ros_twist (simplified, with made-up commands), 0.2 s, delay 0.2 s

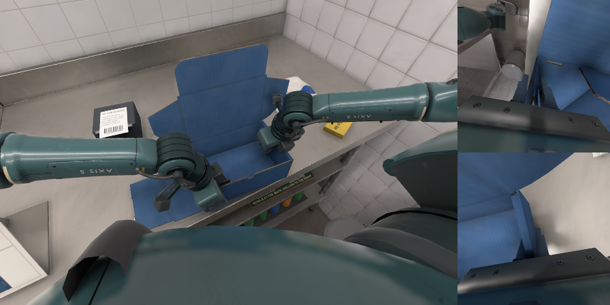R 418 -306 19, 29 -1 -96, -2 -100 1, 9. L 331 -109 36, 0 -34 -94, 100 -2 1, 23. Base. Head -24 51. Camera 98 -30 508, 57 -26 -78, -41 -91 0

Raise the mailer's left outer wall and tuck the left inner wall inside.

right_twist: {linear: {x: 0.000, y: 0.000, z: 0.000}, angular: {x: 0.00, y: 0.00, z: 0.00}}
right_gripper: {position: 0.000}
left_twist: {linear: {x: 0.022, y: 0.077, z: -0.001}, angular: {x: -0.01, y: -0.02, z: 0.00}}
left_gripper: {position: 0.050}
cmd_vel: {linear: {x: 0.000, y: 0.000}, angular: {z: 0.00}}
head: {pan: 0.00, tilt: 0.00}
